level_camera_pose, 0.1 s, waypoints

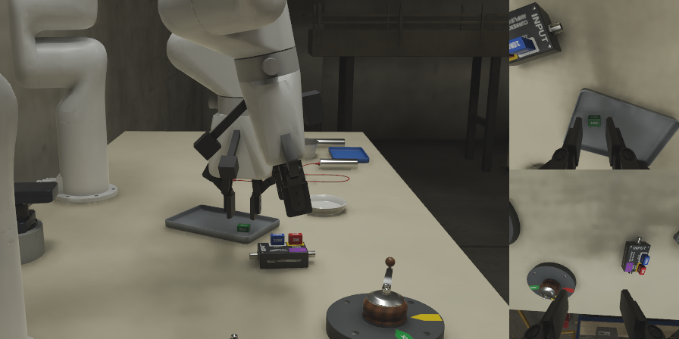R 48 213 763, 20 98 2, -9 0 100, 67. L -20 293 982, 0 100 0, -98 0 20, 31. Camera 349, 0 23 97, 100 0 0
R512553441520598502491500600067 L495573495500600500402500520031

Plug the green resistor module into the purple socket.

R512553441519598501491500600067 L495578495500600500402500520031
